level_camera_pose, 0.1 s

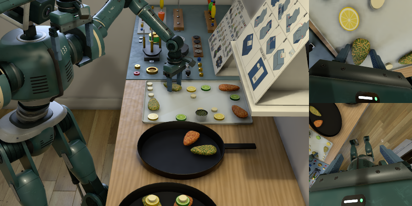R -237 539 1161, 0 100 0, -65 0 -76, 110. L 85 994 1734, 1 100 -1, -62 0 -78, 61. Base. Camera 1014, 0 53 85, 100 1 0
R441635540500600500435500424110 L521748684501600499438500422061 B500500500

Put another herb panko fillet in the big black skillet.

L521749683501600499438500422060
